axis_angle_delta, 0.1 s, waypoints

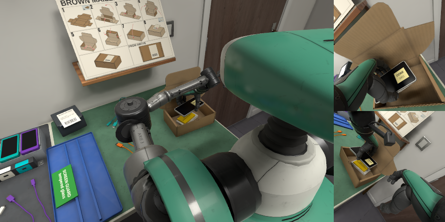R 465 -312 1024, 15 9 -98, 84 52 17, 66, tips 15 6 124, 24 87 126, 7 87 126, -10 40 66, -21 39 60. L 513 -106 961, -1 -1 -100, -96 -28 1, 63, tips 15 -7 124, 21 -85 125, 4 -85 125, -12 -85 122, -28 -81 109. Base. Camera -72 279 1502, 70 -32 -64, -43 -90 -2

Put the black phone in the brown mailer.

right position: 0.0 0.0 0.0; rotation: -0.06 0.33 0.94 0.4; gripper: 6.7; thumb: 0.0 0.0 0.0; index: 0.0 0.0 0.0; middle: 0.0 0.0 0.0; ring: 0.0 0.0 -0.1; little: -0.1 0.0 -0.1
left position: 0.0 0.0 -1.0; rotation: 0.27 -0.21 -0.94 0.5; gripper: 4.8; thumb: 0.0 -2.2 -0.2; index: 0.0 1.2 -0.1; middle: 0.0 0.7 -0.1; ring: 0.0 0.3 0.0; little: 0.0 0.0 0.0
base: 0.0 0.0 0.0
